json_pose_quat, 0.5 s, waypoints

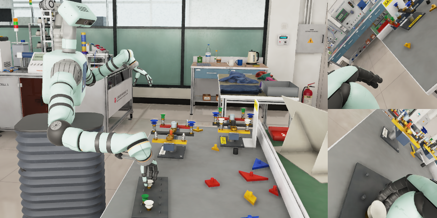R 358 -521 832, 0 0 -100, 58 82 0, 25, tips 13 19 104, 20 57 105, 5 57 105. L 400 411 1038, 0 0 -100, -98 17 0, 81, tips 13 10 103, 18 -89 104, 3 -90 105. Base. Camera 252 -1683 1382, 13 96 -23, 99 -13 1
{"right": {"position": [0.358, -0.521, 0.832], "rotation": [0.000, 0.304, 0.953, 0.001], "gripper": 0.025, "thumb": [0.013, 0.019, 0.104], "index": [0.020, 0.057, 0.105], "middle": [0.005, 0.057, 0.105]}, "left": {"position": [0.400, 0.411, 1.038], "rotation": [0.000, -0.643, 0.766, 0.000], "gripper": 0.081, "thumb": [0.013, 0.010, 0.103], "index": [0.018, -0.089, 0.104], "middle": [0.003, -0.090, 0.105]}, "base": [0.000, 0.000, 0.000]}

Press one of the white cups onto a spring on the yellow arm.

{"right": {"position": [0.358, -0.520, 0.847], "rotation": [0.001, 0.305, 0.952, 0.000], "gripper": 0.018, "thumb": [0.013, 0.022, 0.104], "index": [0.020, 0.055, 0.105], "middle": [0.006, 0.049, 0.105]}, "left": {"position": [0.400, 0.412, 1.038], "rotation": [-0.003, -0.639, 0.769, -0.002]}, "base": [0.000, -0.001, 0.000]}
